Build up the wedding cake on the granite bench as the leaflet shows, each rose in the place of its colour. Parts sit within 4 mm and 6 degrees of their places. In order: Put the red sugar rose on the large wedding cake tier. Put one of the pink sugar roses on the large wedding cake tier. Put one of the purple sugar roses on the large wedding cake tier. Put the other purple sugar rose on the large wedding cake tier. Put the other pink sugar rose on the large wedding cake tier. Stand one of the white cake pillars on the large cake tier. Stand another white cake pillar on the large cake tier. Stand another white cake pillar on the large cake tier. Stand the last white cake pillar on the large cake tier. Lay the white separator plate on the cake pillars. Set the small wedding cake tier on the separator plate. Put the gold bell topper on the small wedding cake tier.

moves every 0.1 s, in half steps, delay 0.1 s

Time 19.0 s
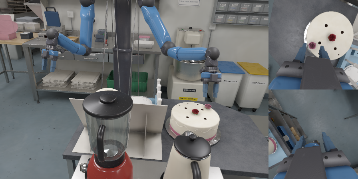C526 R364623562485593467409500542061e409609640 L607629494501593462400500497046e559586580

hold
B500504502
B500512506
B500520511
R508496499 B500528515
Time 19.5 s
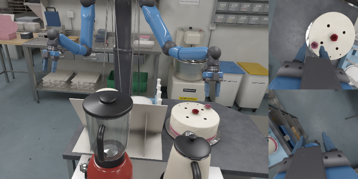C526 R367624560486593467409501541061e411609639 L611628496502593462400500496046e562586580

R510496500502500502500 B499535519
R508496499 B499541522
B499545524
B499549526
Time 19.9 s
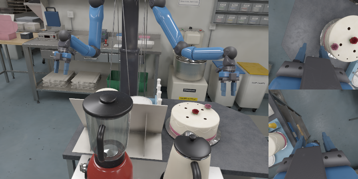C526 R391623550487593467406500535061e427609632 L639629501504593463401500490046e581586582

B499552528
B499553529
B498553528
B498552528
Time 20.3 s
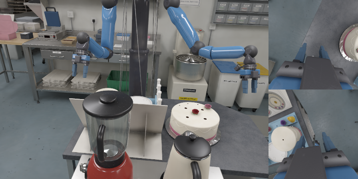C526 R423624539490593466404500527061e452609624 L674629512507593463402500481046e610586587

B499549527
B499545525
B499540521
B499534518
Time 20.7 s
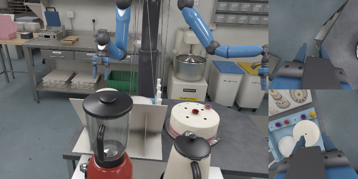C526 R455623532493593465402500519061e477609619 L708630525509593464404499473046e637586595

B500527515
B500519511
B500511506
hold
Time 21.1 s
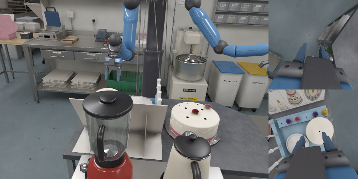C526 R471623529494593465401499515061e491609617 L724630533511593464405499470046e652586600

hold
hold
hold
hold
